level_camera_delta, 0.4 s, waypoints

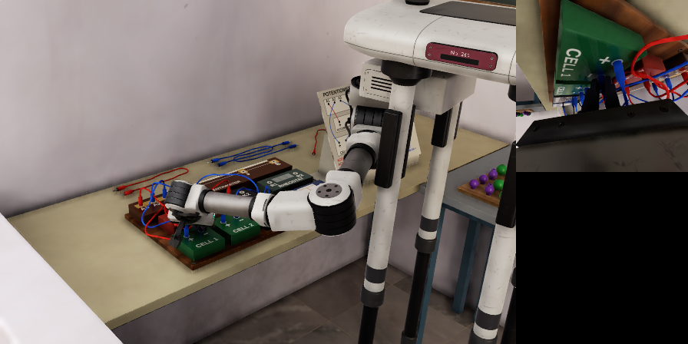R -130 810 1400, 13 72 68, -98 0 18, 11. Base. Camera 1676, 1 42 91, 100 -3 0

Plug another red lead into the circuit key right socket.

R500498498500500500511 B500500500
